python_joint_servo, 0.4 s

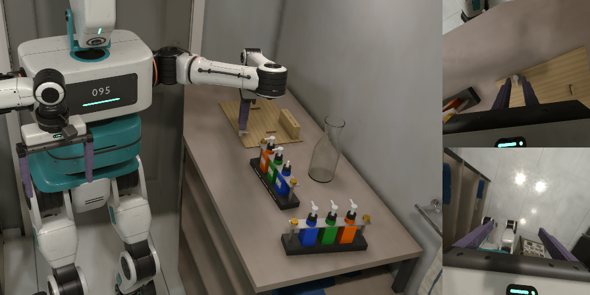R joints 121 47 -91 121 -61 97 -104, 333 -168 257, 0 0 -100, 0 -100 0, 128. L joints 100 36 97 125 91 76 84, 20 556 58, 0 0 -100, -90 43 0, 28. Torso joints 327. Base. Camera 1310 -381 1088, -67 45 -58, 49 87 10
right.servo_j([2.106, 0.813, -1.590, 2.120, -1.063, 1.689, -1.807])
right.gripper.move(0.128)
left.servo_j([1.738, 0.630, 1.690, 2.174, 1.581, 1.319, 1.469])
left.gripper.move(0.028)
torso.move(0.327)
base.move(0.000, 0.000, 0.000)

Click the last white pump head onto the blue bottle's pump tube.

left.servo_j([1.730, 0.640, 1.733, 2.168, 1.608, 1.290, 1.463])
